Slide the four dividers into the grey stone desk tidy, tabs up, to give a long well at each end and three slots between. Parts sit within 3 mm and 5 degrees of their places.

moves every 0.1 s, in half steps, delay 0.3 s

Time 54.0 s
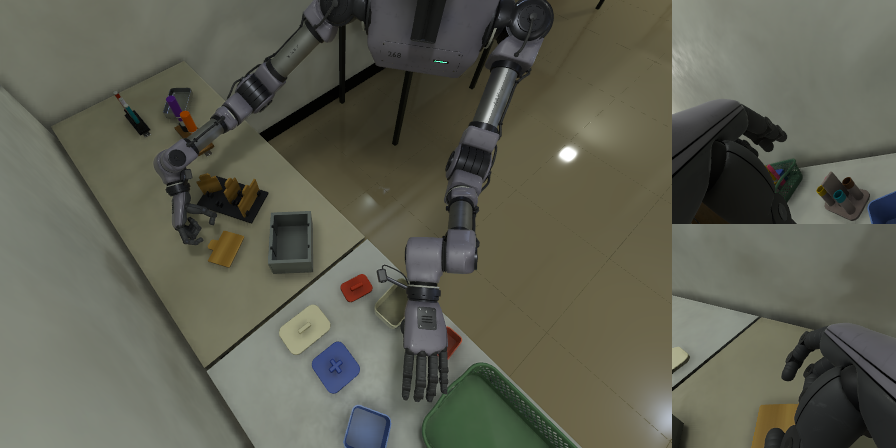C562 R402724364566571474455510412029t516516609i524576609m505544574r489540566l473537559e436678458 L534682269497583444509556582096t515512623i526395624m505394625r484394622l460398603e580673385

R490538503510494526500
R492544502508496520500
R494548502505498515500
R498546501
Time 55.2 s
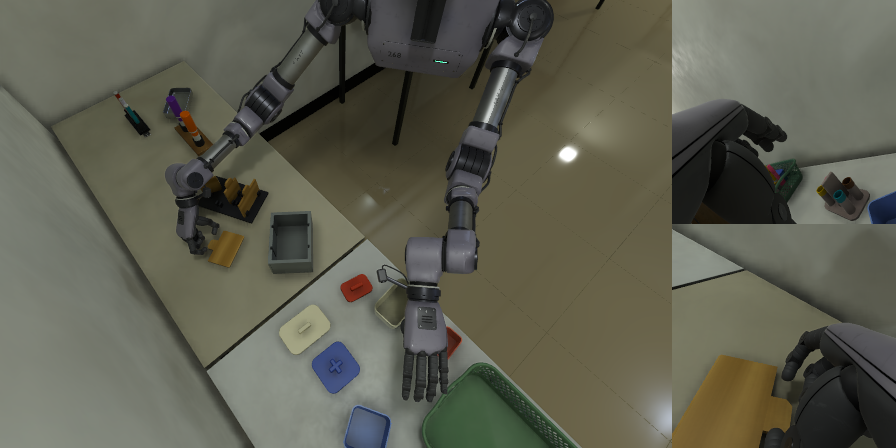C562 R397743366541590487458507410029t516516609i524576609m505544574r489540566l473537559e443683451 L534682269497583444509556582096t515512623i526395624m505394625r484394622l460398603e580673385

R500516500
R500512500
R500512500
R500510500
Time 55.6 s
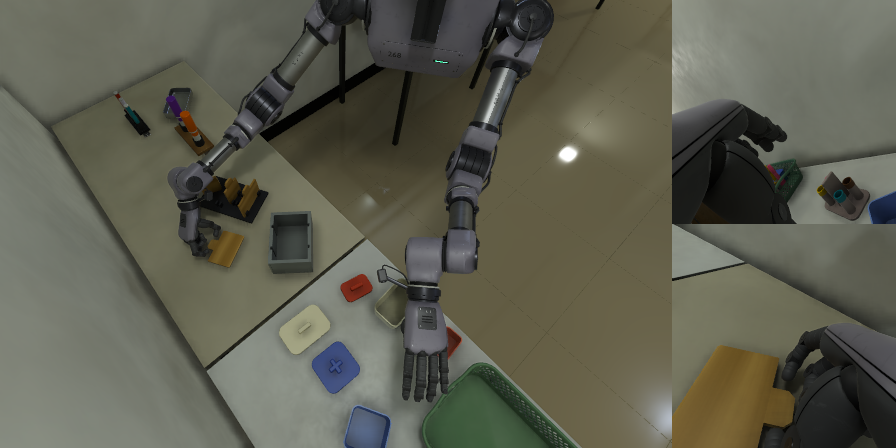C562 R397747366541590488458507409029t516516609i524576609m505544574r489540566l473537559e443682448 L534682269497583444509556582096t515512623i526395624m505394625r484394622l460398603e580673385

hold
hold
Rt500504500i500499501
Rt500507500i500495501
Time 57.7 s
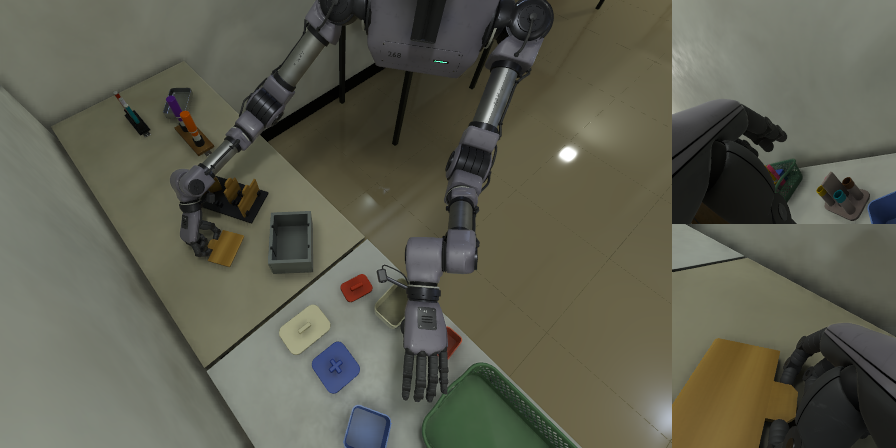C562 R397750366539591488458506409018t515523608i523568609m505544568r488541560l473538555e444682447 L534682269497583444509556582096t515512623i526395624m505394625r484394622l460398603e580673385

R504472499507500521500
R506466498508500525500
R506462498507500529500
R510460497508500533500
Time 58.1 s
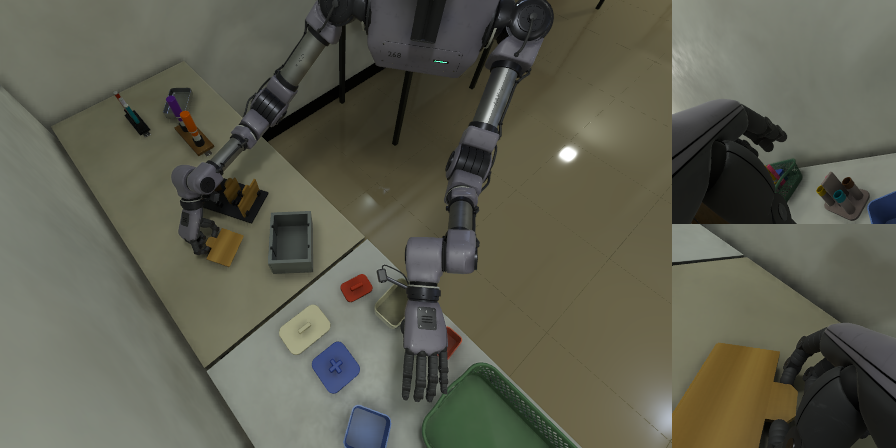C562 R397745366527596492457504410018t515523608i523568609m505544568r488541560l473538555e446686452 L534682269497583444509556582096t515512623i526395624m505394625r484394622l460398603e580673385

R511458496510500532500t501502499
R511456496510500532500t501503499
R511454496510500532500i500496499m500500499l500501499
R515458495510498532500t501504499i500495499m500500498r500501499l500501498
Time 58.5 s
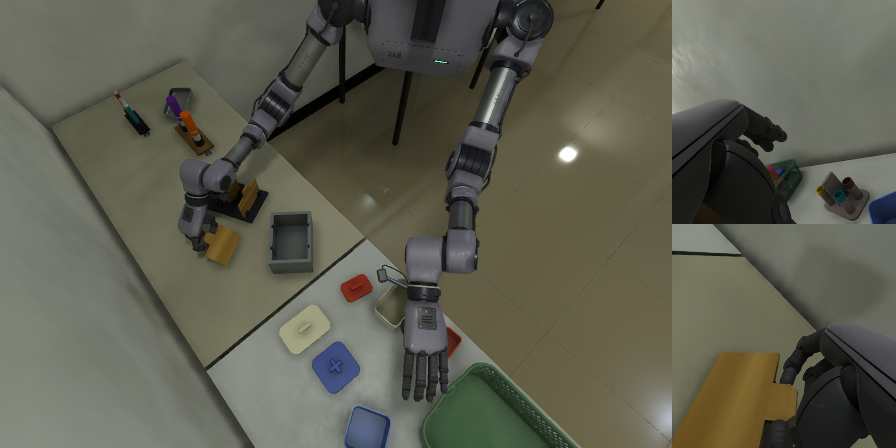C562 R398737366506600498457500410018t515523608i523568609m505544568r488541560l473538555e450690456 L534682269497583444509556582096t515512623i526395624m505394625r484394622l460398603e580673385

R515460495508500533500r500501498
R515466495507500529500m500501498
R511472496507500523500l500500499
R508480498505500515500
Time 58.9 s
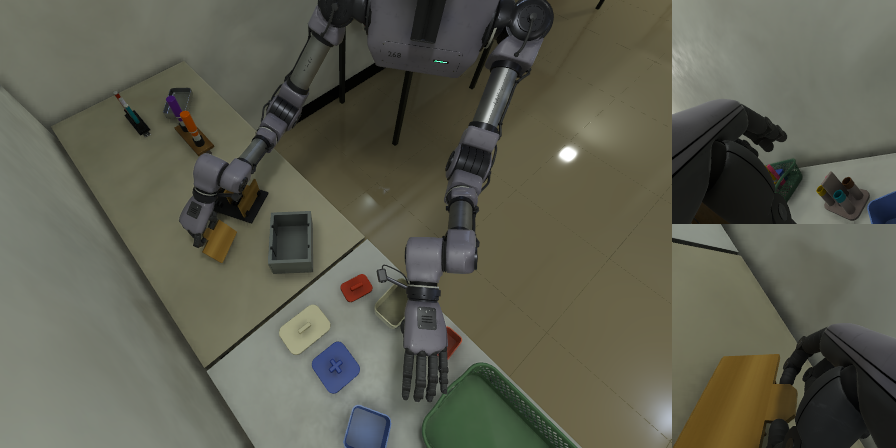C562 R400727365482598504458496410018t516523608i523568610m505544566r488542559l472539553e456694456 L534682269497583444509556582096t515512623i526395624m505394625r484394622l460398603e580673385

R503488497502500508500
R502496499
hold
hold
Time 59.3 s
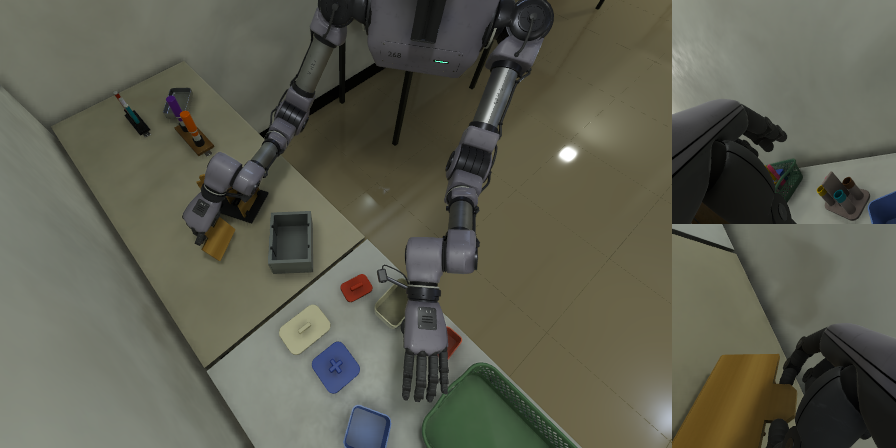C562 R401722365468594508458493410018t516524608i523568610m505545565r488542558l472539552e461697453 L534682269497583444509556582096t515512623i526395624m505394625r484394622l460398603e580673385

R504498501501494502500t500502500i500497499m500499501r500500501l500500501
R507494502501486504500m500499502
R511492503502478506500r500499502l500500502
R514490504502472506500m500500502
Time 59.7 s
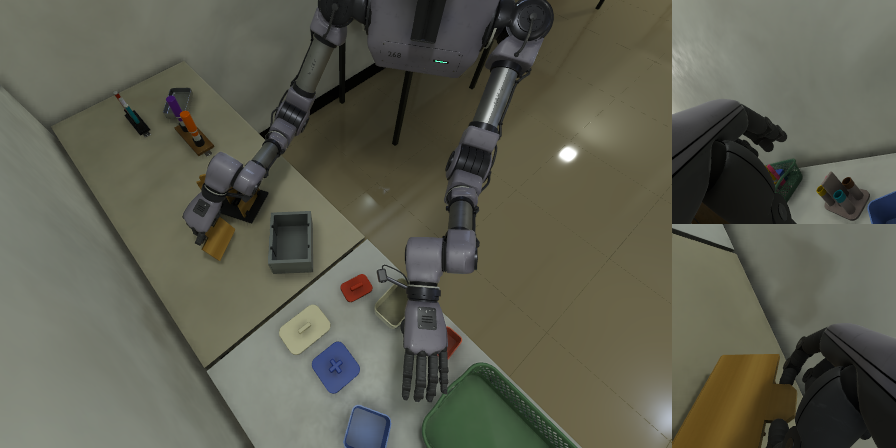C562 R401722365467594508458493409018t516523608i523568610m505545565r488542558l472539552e462697453 L534682269497583444509556582096t515512623i526395624m505394625r484394622l460398603e580673385

R518488505500468508500
R518486505500466508500
R518488505500466508500
R516488504500466506500
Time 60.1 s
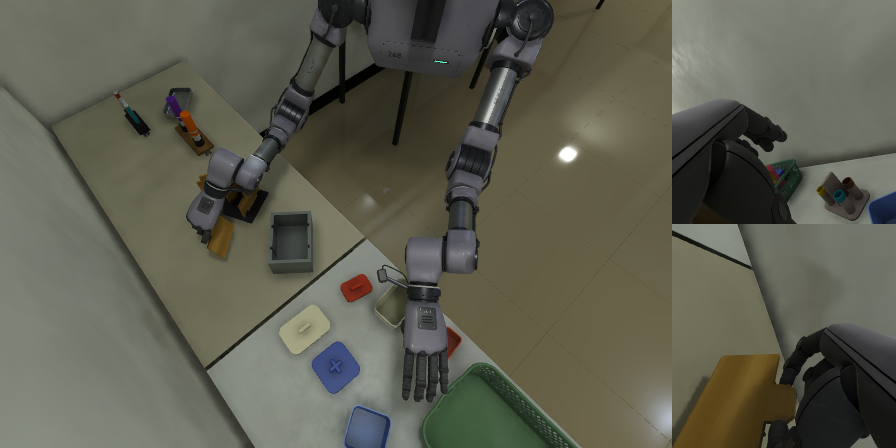C562 R404720365462592503475493404018t515523609i523568610m505544567r488541560l473539554e461698457 L534682269497583444509556582096t515512623i526395624m505394625r484394622l460398603e580673385

R516488504498468507500
R516488505498466507500
R517490507498466507500
R516488505496466508500
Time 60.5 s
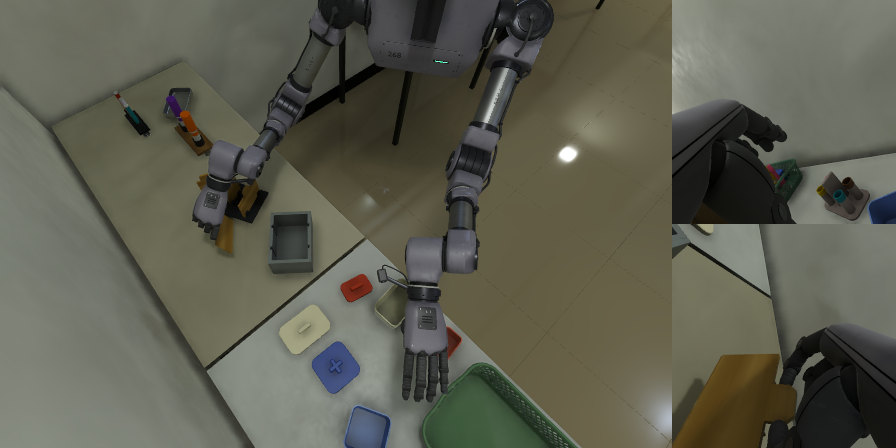C562 R408717366457590493499492400018t515523609i523568610m505544568r488541560l473539554e458698463 L534682269497583444509556582096t515512623i526395624m505394625r484394622l460398603e580673385

R516488505496466508500
R516488505498468507500
R516486505495468506500
R516488505495466506500
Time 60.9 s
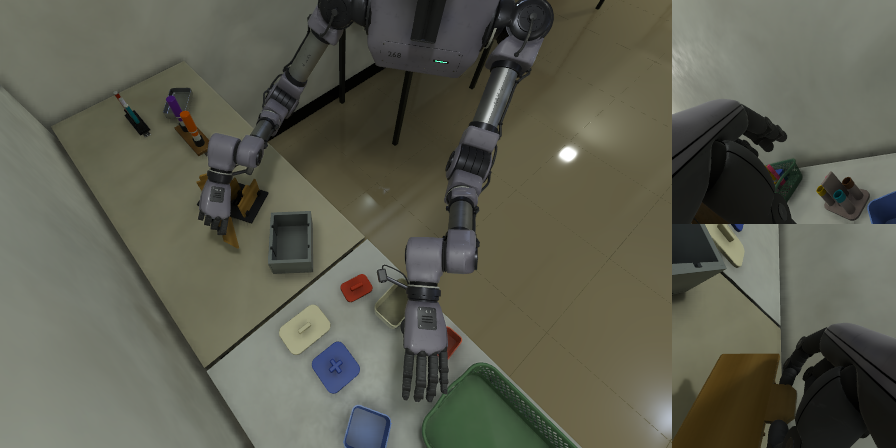C562 R411715366455587480524491403018t515523609i523568610m505544568r488541560l473539554e453696471 L534682269497583444509556582096t515512623i526395624m505394625r484394622l460398603e580673385

R514488506495466506500
R514488504495466506500
R514488504493466504500t501503499
R514488506493466504500t501504498i500496498m500500499
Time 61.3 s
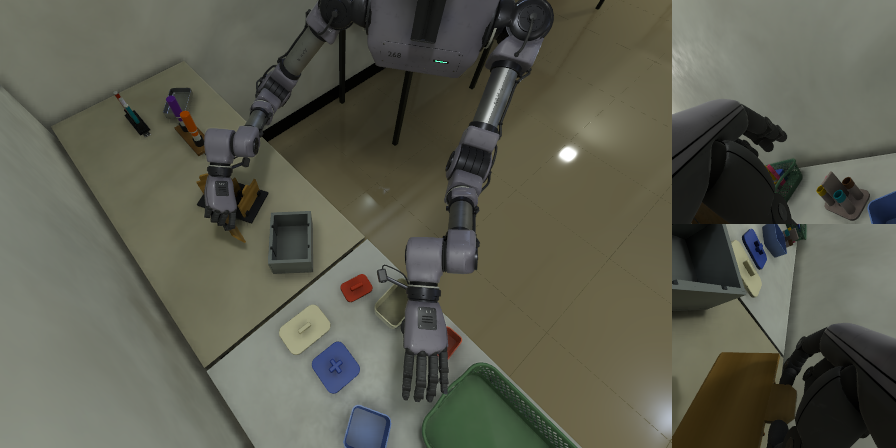C562 R415712367456584468547490412018t515523609i523568610m505544568r488541560l473539554e447692477 L534682269497583444509556582096t515512623i526395624m505394625r484394622l460398603e580673385

R514488506493468504500t501505498i500495498r500501499l500500499
R514486504493468504500m500500498r500501498
R514488504493466504500t501504499l500500499
R513490507495466504500l500500499
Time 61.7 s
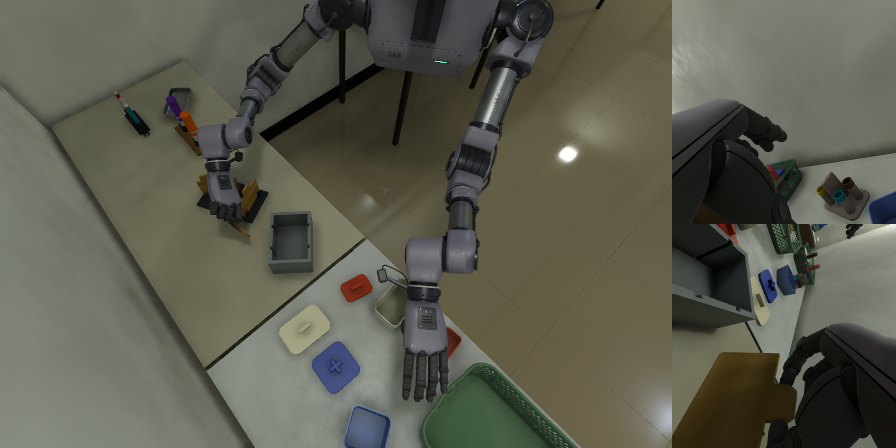C562 R418709368462580454567489427018t516523608i523568610m505544567r488541560l473539554e439685483 L534682269497583444509556582096t515512623i526395624m505394625r484394622l460398603e580673385

R513490507494466502500
R514488504492466502500t500504499
R514488504492466502500m500500499
R514488504492466500500
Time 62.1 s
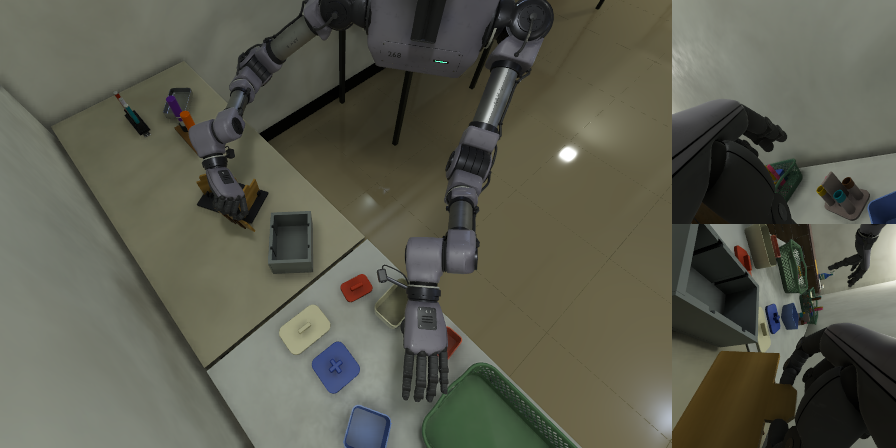C562 R421707368472577442583489445018t516523608i523568610m505544566r488542558l472539553e433677486 L534682269497583444509556582096t515512623i526395624m505394625r484394622l460398603e580673385

R511488503492468500500r500500499
R511488503492468500500
R513488502494468500500t501502499i500497499m500500501r500500501
R511488503494470500500m500500502l500500501
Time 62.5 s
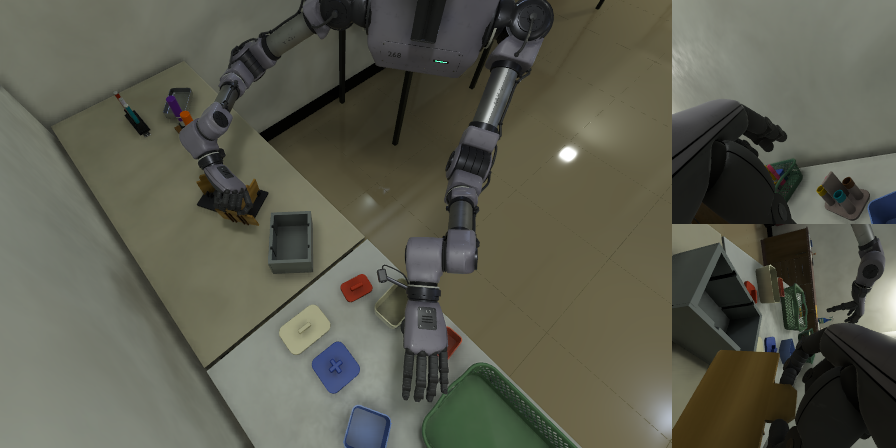C562 R425704369487573433594487467018t515523608i523567610m505544565r488542558l472539553e429672485 L534682269497583444509556582096t515512623i526395624m505394625r484394622l460398603e580673385

R509492501494476500500t501503499r500499502
R505494503496484499500m500500502l500499502
hold
hold
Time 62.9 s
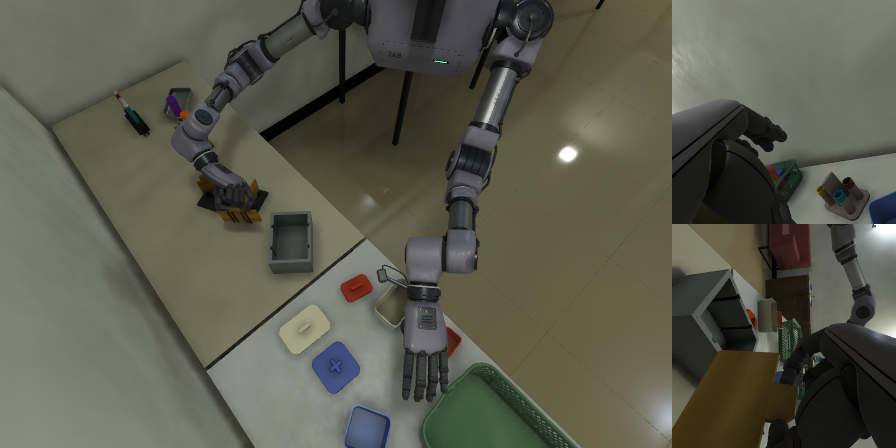C562 R428701369502569427599487489018t516523608i523568610m505544566r488542559l472539553e428671481 L534682269497583444509556582096t515512623i526395624m505394625r484394622l460398603e580673385

hold
R517500501500500500500
R536500501498500501500
R559502503496500501500
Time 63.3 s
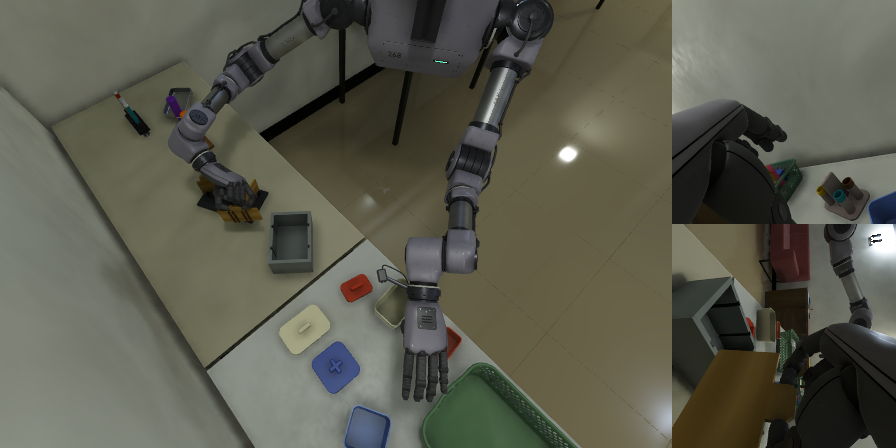C562 R428701369505568427599486494018t516523608i523568610m505544568r488541559l473538555e428672479 L534682269497583444509556582096t515512623i526395624m505394625r484394622l460398603e580673385

R578500503494500500500
R593500503492500500500
R597500503492500500500
R593504503491500499500
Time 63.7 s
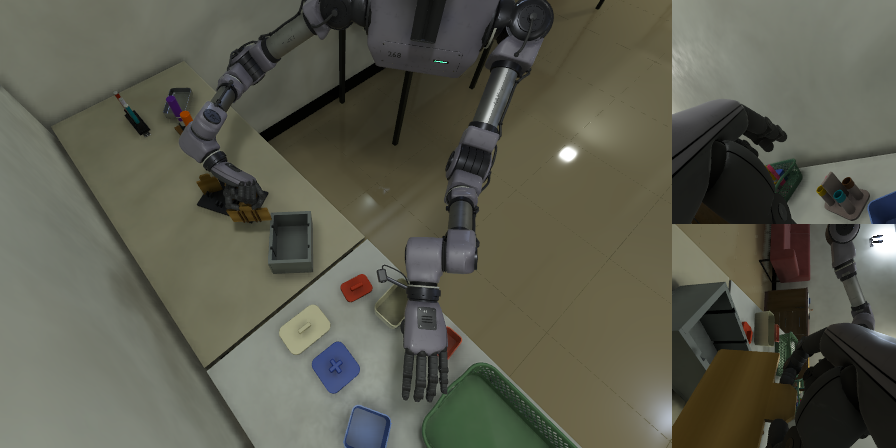C562 R437701370505566425599487495018t516523608i523568610m505544568r488541559l473538555e429673482 L534682269497583444509556582096t515512623i526395624m505394625r484394622l460398603e580673385

R580506502493500498500
R553510502496500499500
R528514502
R509512501498500501500
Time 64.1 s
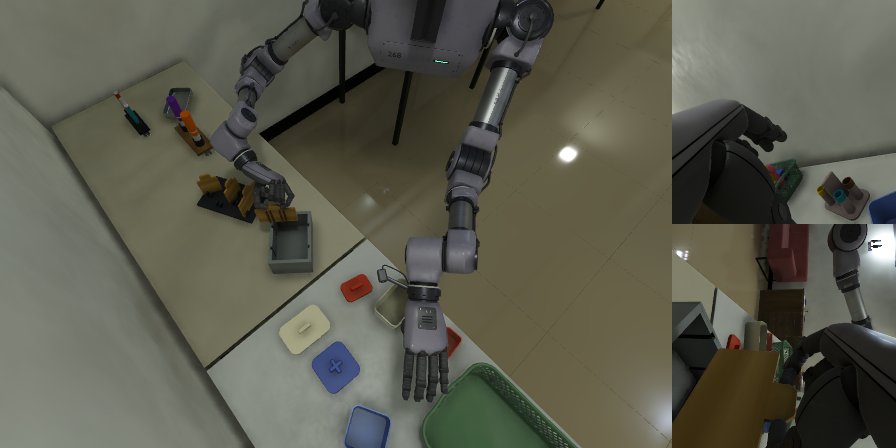C562 R456701370505562422599486495018t516523608i523568610m505544568r488541559l473538555e435679487 L534682269497583444509556582096t515512623i526395624m505394625r484394622l460398603e580673385

R504506499
R502502499
hold
hold
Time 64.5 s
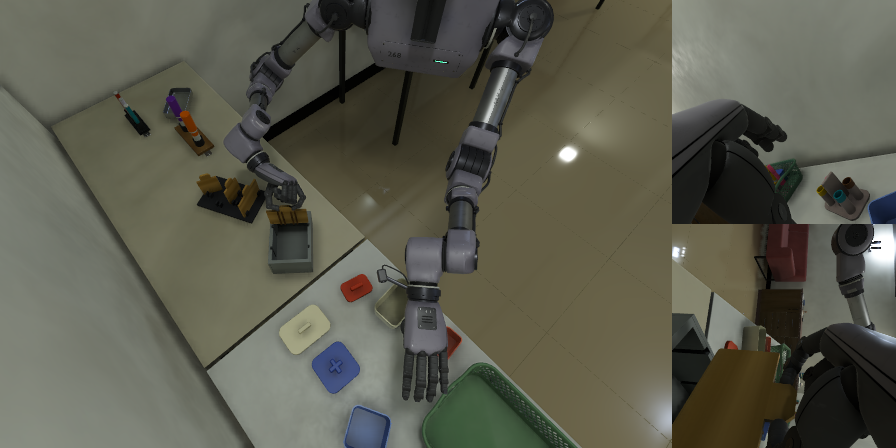C562 R462704370505560420599486495018t516523608i523568610m505544568r488541559l473538555e441686488 L534682269497583444509556582096t515512623i526395624m505394625r484394622l460398603e580673385

hold
R497506499
R497512499500498500500
R499514498
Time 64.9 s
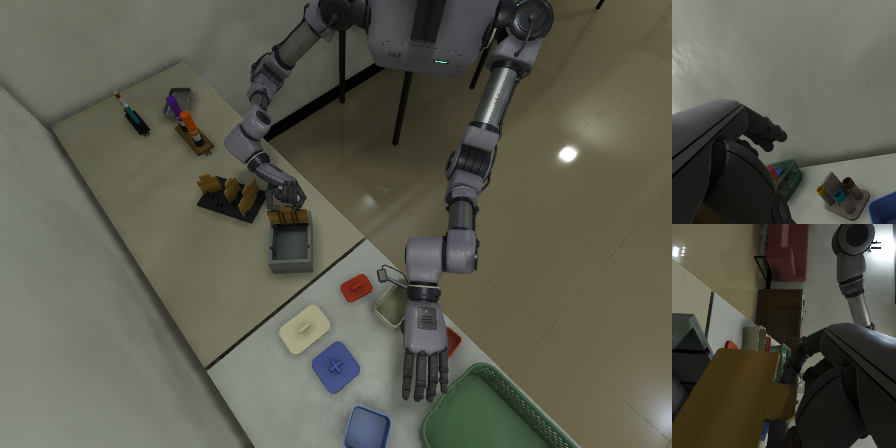C562 R462704370505560420599486495018t516523608i523568610m505544568r488541559l473538555e441686488 L534682269497583444509556582096t515512623i526395624m505394625r484394622l460398603e580673385

R500512500
R500514500
R500518500
R500524500
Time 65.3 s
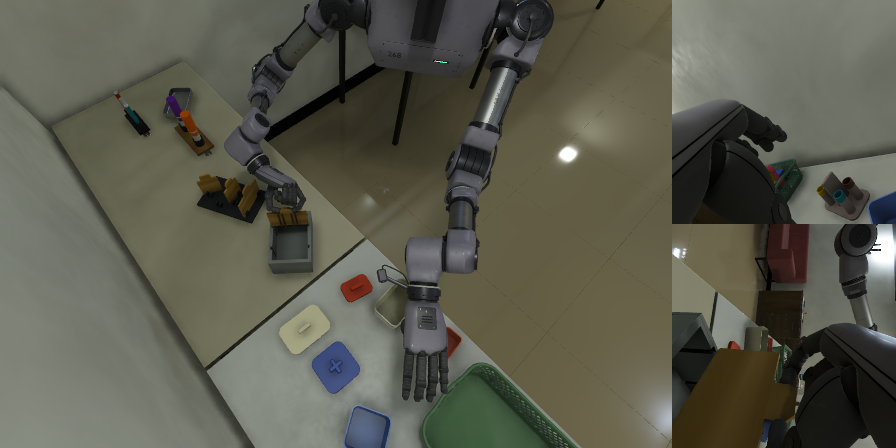C562 R462706370505560420599486496018t516523608i523568610m505544568r488541559l473538555e442687487 L534682269497583444509556582096t515512623i526395624m505394625r484394622l460398603e580673385

R501530502
R501542502
R499554503
R501558502
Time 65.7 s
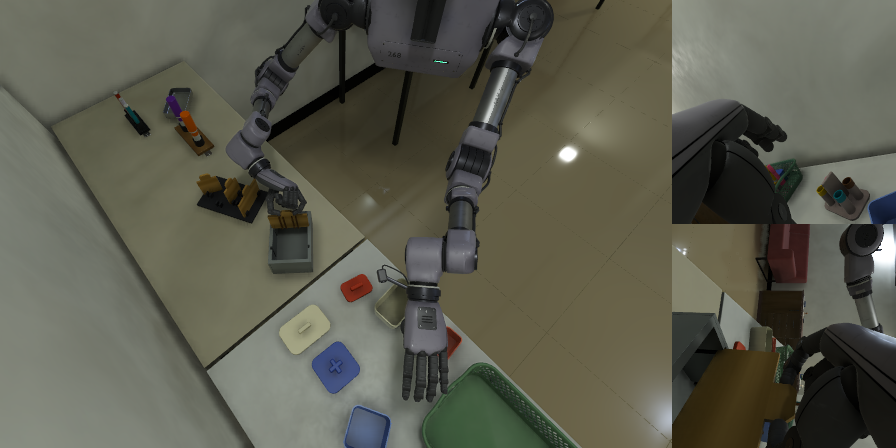C562 R462710370506560420599486496018t516523608i523568610m505544568r488541559l473538555e444689487 L534682269497583444509556582096t515512623i526395624m505394625r484394622l460398603e580673385

R500556500
R500542500
R500526500
R500512500
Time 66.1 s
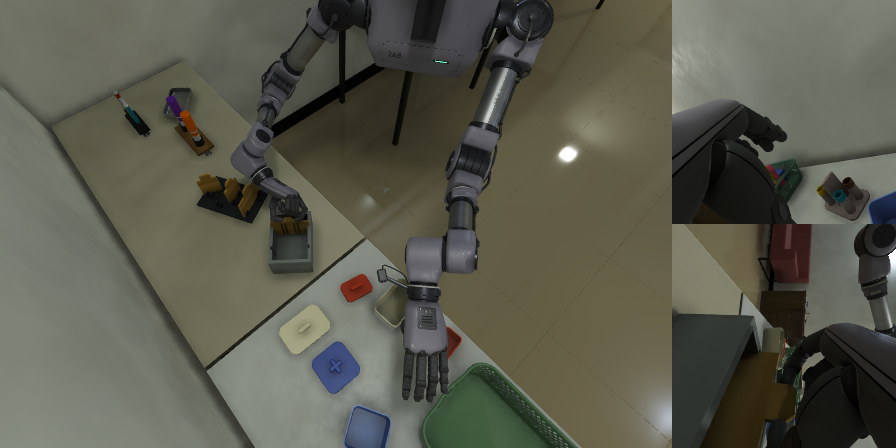C562 R462720370506560420599486496018t516523608i523568610m505544568r488541559l473538555e449693487 L534682269497583444509556582096t515512623i526395624m505394625r484394622l460398603e580673385

hold
hold
Rt500502500r500500501
Rt500501500i500499500
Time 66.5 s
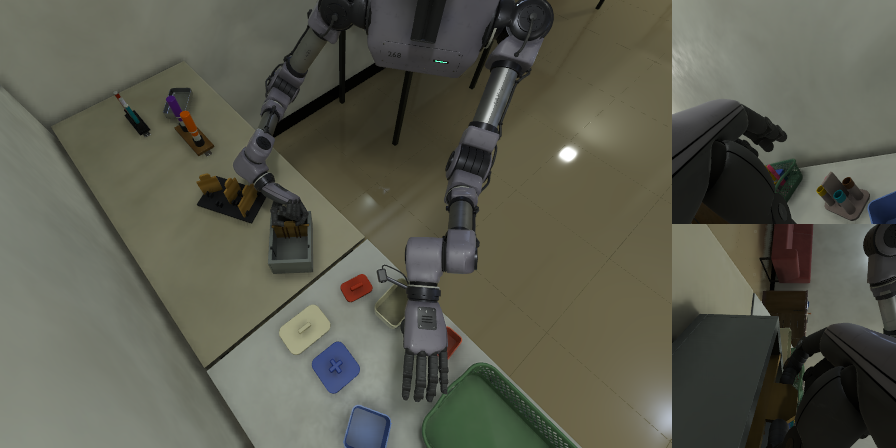C562 R462726370505560420599486496018t516524608i523568610m505544568r488541559l473538555e453695486 L534682269497583444509556582096t515512623i526395624m505394625r484394622l460398603e580673385

Rt500499500i500501500r500500499
Rr500500499
Rt500499500i500501500
Rt500498500i500501500
Rt500496500i500503500
Rt501493500i501507500m500500502r500500502l500500501
Rt501496500m500500504r500499504l500499503
Rm500500505r500499505l500499504
Rr500499504
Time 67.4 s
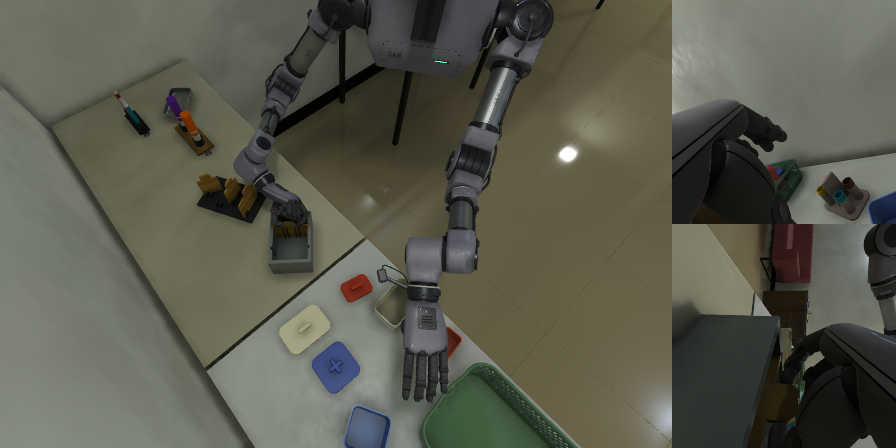C562 R462726370505560421599486496022t515521608i523571610m505544568r488541559l473538555e453696486 L534682269497583444509556582096t515512623i526395624m505394625r484394622l460398603e580673385

Rm500500502
R500496500m500500501l500500501
R500486500m500500501r500500501
R500474500
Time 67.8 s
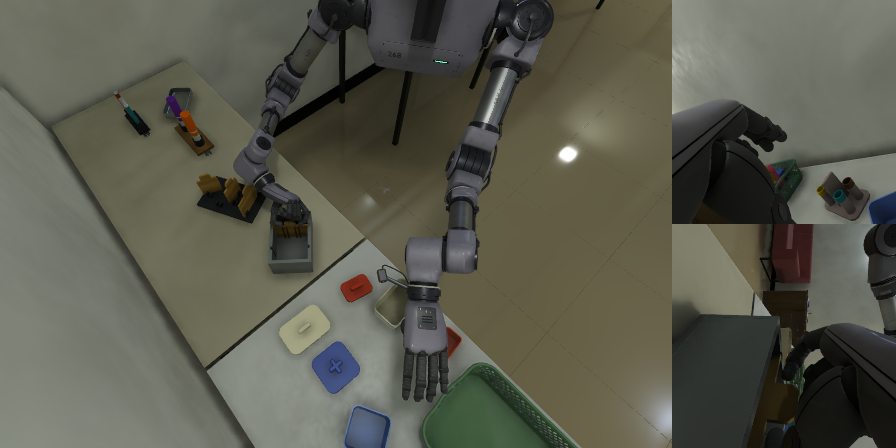C562 R462726370505560420599486496029t516516608i524577610m505544573r489540564l473537559e453696486 L534682269497583444509556582096t515512623i526395624m505394625r484394622l460398603e580673385

R498464501
R498458501
R500456500
R502456499
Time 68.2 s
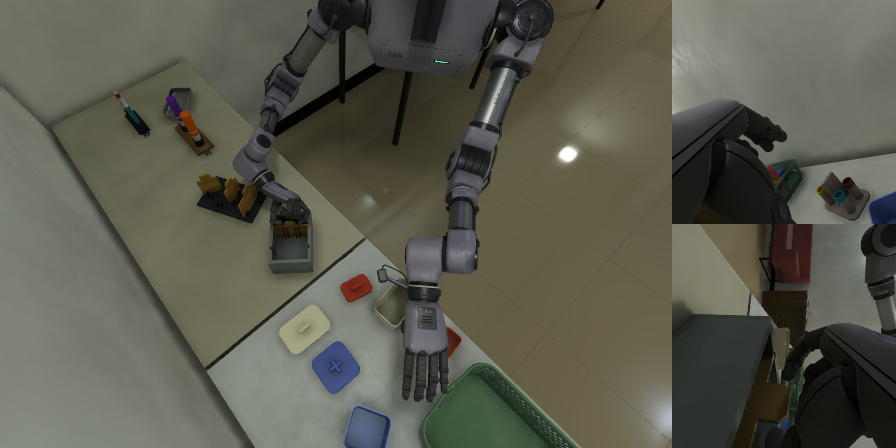C562 R462723370505560420599486496029t516516608i524577610m505544574r489540566l473537559e451695486 L534682269497583444509556582096t515512623i526395624m505394625r484394622l460398603e580673385

R500464500
R500472500
R500484500
hold
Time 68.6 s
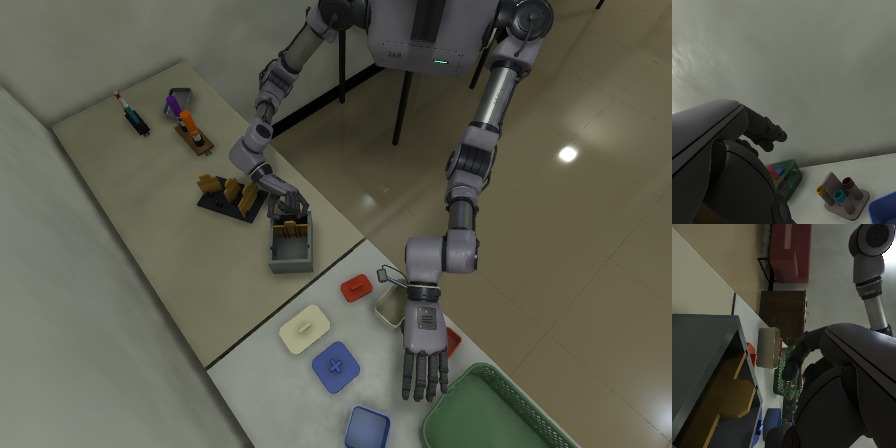C562 R462715370505561421599486496029t516516608i524577610m505544574r489540566l473537559e447691487 L534682269497583444509556582096t515512623i526395624m505394625r484394622l460398603e580673385

hold
hold
Rt500499501i500501502m500500501
Rt500496508i500507509m500501512
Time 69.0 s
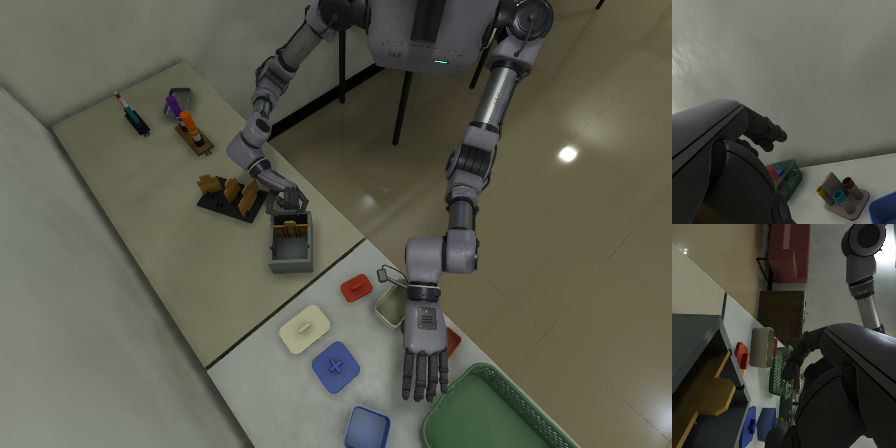C562 R462711370505560420599486496029t516516608i524577610m505544574r489540566l473537559e445689487 L534682269497583444509556582096t515512623i526395624m505394625r484394622l460398603e580673385

Rt499487514i501517514m500509532
Rt499477513i502522511m500538545
Rt500477506i501517505m500559535
Rm500543517
Ri500504499m500523501
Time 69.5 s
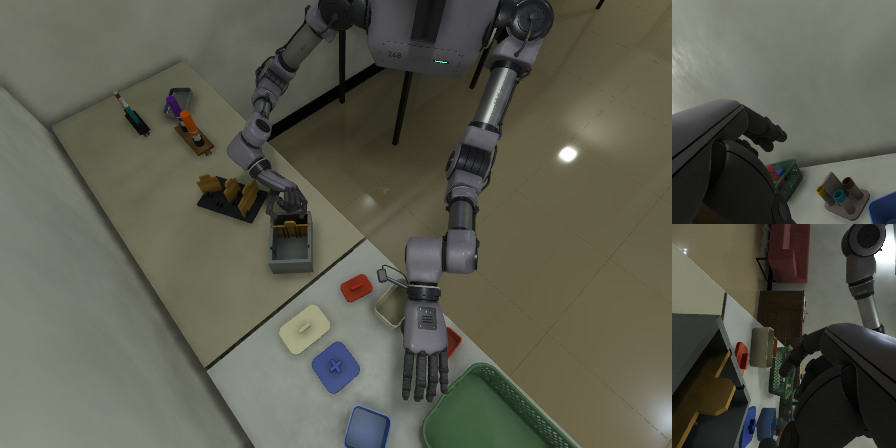C562 R462711370505560420599486496048t515507620i525591623m505548599r489540566l473537559e445689487 L534682269497583444509556582096t515512623i526395624m505394625r484394622l460398603e580673385

Rm500510499
hold
R489500499501502502500t500503501i499494501m500494500
R473500500t500506501i499490501m500488500
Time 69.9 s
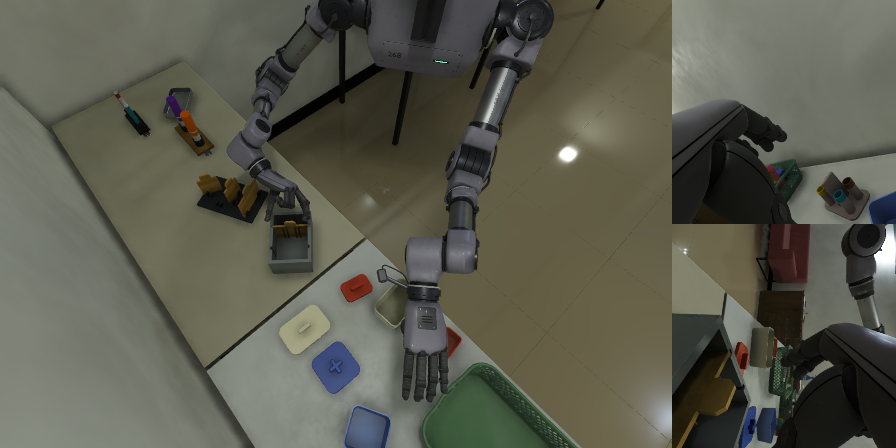C562 R462711370505560420599486496096t515488623i526605625m505601625r489540566l473537559e445689487 L534682269497583444509556582096t515512623i526395624m505394625r484394622l460398603e580673385

R446500502503502503500t500509501i499488501m500488500
R420500504504504505500t500510500i499489500m500490500
R403500505504506507500t500510500i499490500m500490500
R395502505506506506500t500510500i499490500m500489500
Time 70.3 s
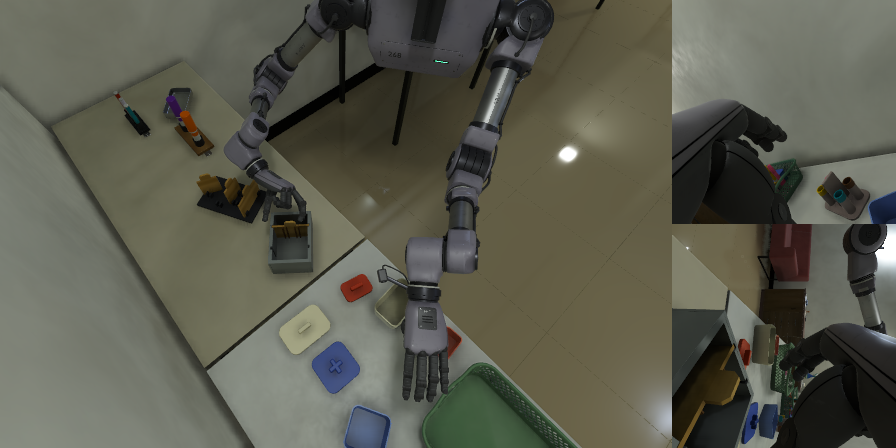C562 R458711371504561421599487495089t515493624i525597625m505595625r489540566l473537559e443688488 L534682269497583444509556582096t515512623i526395624m505394625r484394622l460398603e580673385

R391502506506504506500t500511500i499490500m500489500
R390502505504504507500t500511500i499490500m500490500
R389502505505506509500t500511500i499489500m500490500
R391502506507506508500t500511500i499489500m500489500
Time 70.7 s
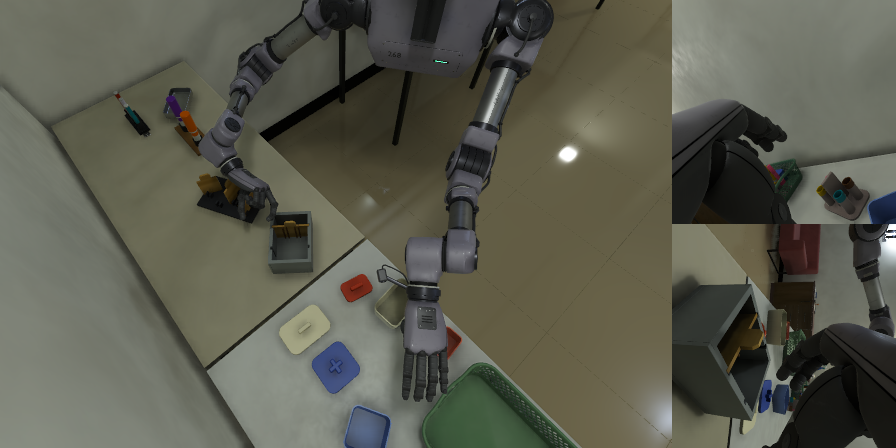C562 R441711372499564423599491492066t515504624i524585625m505584625r489540566l473537560e433678487 L534682269497583444509556582096t515512623i526395624m505394625r484394622l460398603e580673385

R393502506506506506500t500510500i499489500m500489500
R399502504506506506500t500510500i500495500m500495500
R419504502506506506500t500504500m500499500
R446508502t500504499i500496499m500497499r500500499l500500499
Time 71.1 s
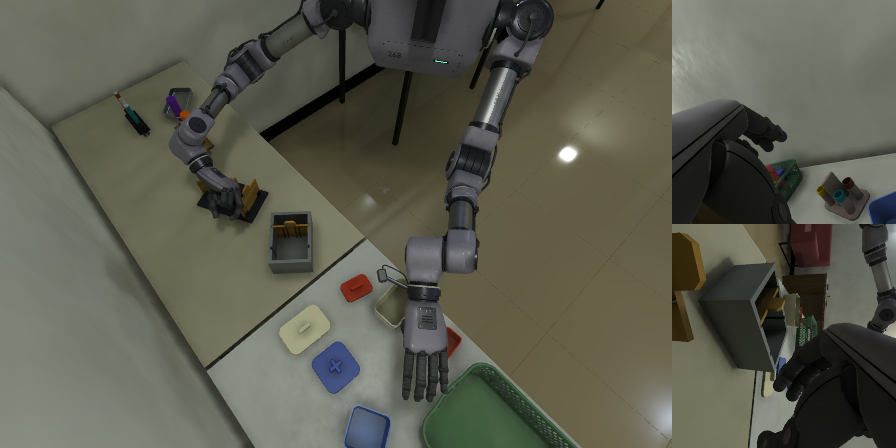C562 R415712373493567426599497488034t515520624i522569626m505568625r489540566l473537560e429672482 L534682269497583444509556582096t515512623i526395624m505394625r484394622l460398603e580673385

R473510502t499500500i500498500m500499500r500501500l500501500
R490506501501502502500t499503500m500499500
Rt500503500i500499500m500499500
Rt501509498i500495499m500496499r500500498l500500498
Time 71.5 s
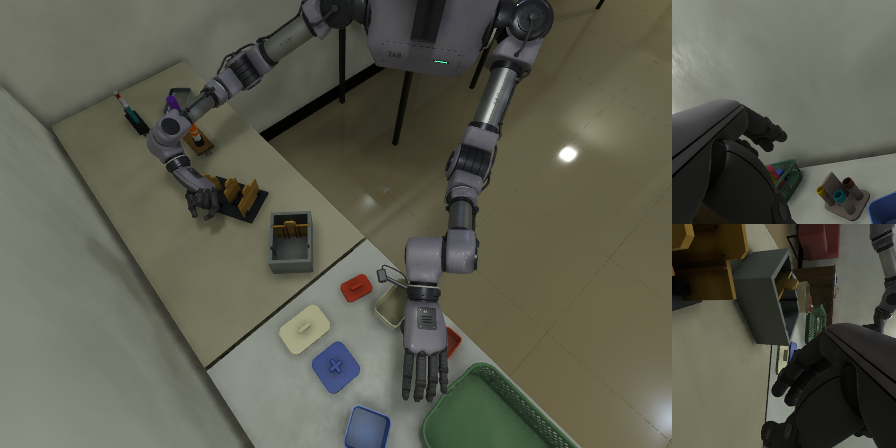C562 R399713374489568428599500485022t515527624i522564625m505564625r489540565l473537559e428671474 L534682269497583444509556582096t515512623i526395624m505394625r484394622l460398603e580673385

Rt500502500i500501500m500500501r500499500l500499500
Ri500502501m500501501 B497502499
Ri500502500r500500501 B489509497
Rm500501500 B477518494
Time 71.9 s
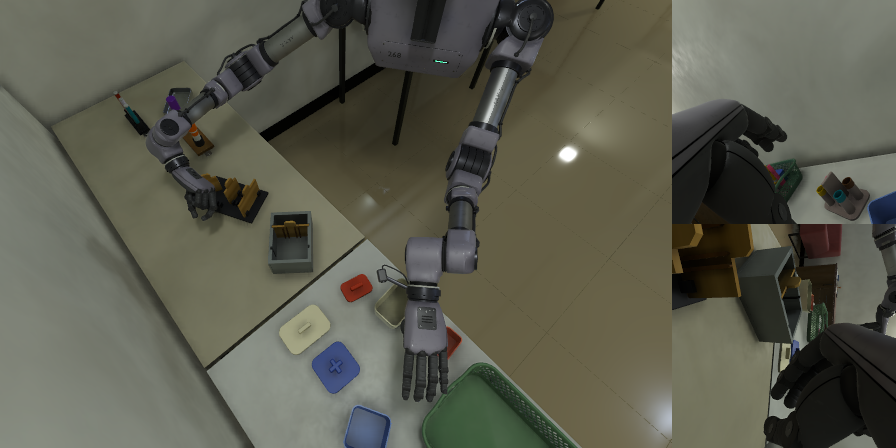C562 R399713374488568428599501484014t515532623i522561625m505561624r489540565l473538558e428671474 L534682269497583444509556582096t515512623i526395624m505394625r484394622l460398603e580673385

B465527490
B457533488
B452537487
B453536487
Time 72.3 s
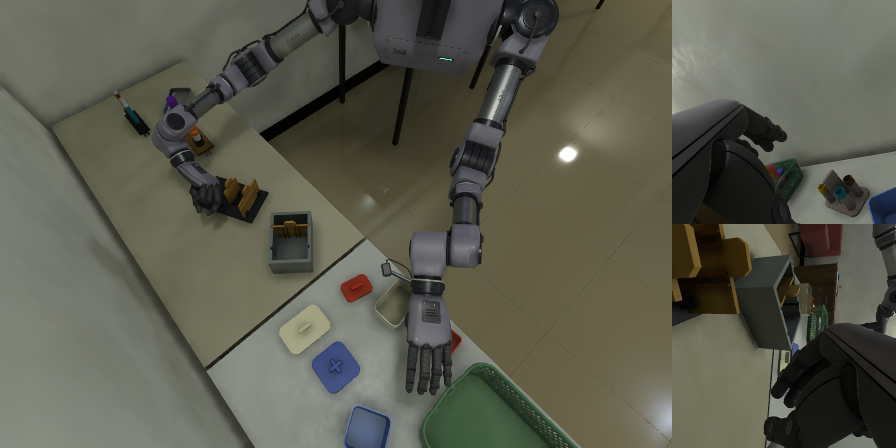C562 R403713380487568428599501483018t515531624i522563625m505563626r489540566l473537559e432671478 L537682273496583444510556582096t515512623i526395624m505394625r484394622l460398603e584673388

B457533488
B464528489
B474520492
B486511496
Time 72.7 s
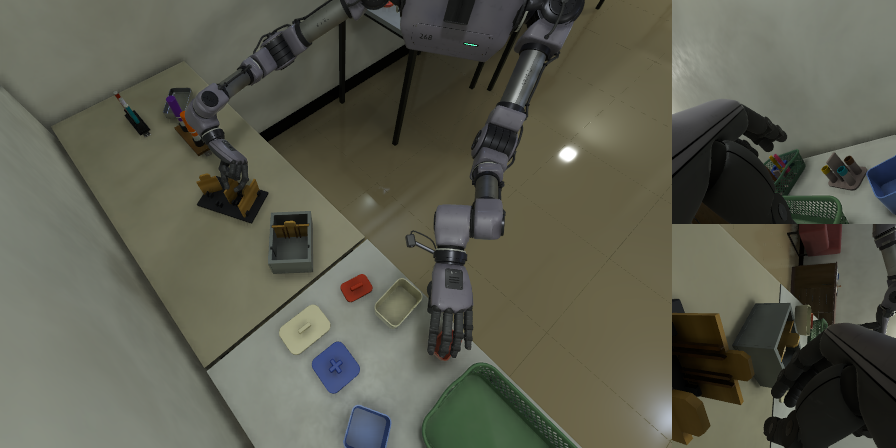C562 R420713401484568429598501479018t515531624i522563625m505563625r489540566l473537559e451671497 L550682290494583444513556582096t515512623i526395624m505394625r484394622l460398603e600673402

hold
hold
hold
hold
